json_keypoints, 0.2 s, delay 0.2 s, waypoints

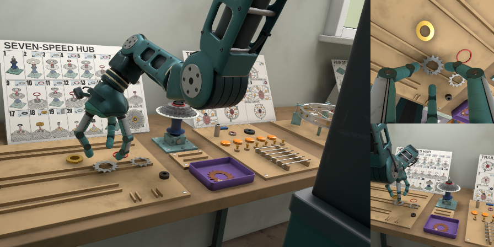R 460 90 55, 0 0 -100, 0 -100 0, 60, tips 0 -39 152, 33 19 152, -33 19 152. Base. Camera -198 317 367, 79 -53 -32, -52 -84 11
{"arm": {"points": [459.7, 90.3, 174.5, 459.9, 130.1, 54.4, 460.1, 50.0, 54.6], "thumb": [0.0, -38.7, 152.5], "index": [33.1, 19.1, 152.1], "middle": [-32.9, 19.0, 152.3]}, "base": [0.0, 0.0, 0.000]}

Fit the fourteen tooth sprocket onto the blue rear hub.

{"arm": {"points": [459.7, 90.4, 144.5, 459.9, 130.2, 24.4, 460.1, 49.9, 24.6], "index": [33.5, 19.2, 152.2], "middle": [-33.3, 19.1, 152.4]}, "base": [0.3, 0.0, 0.000]}
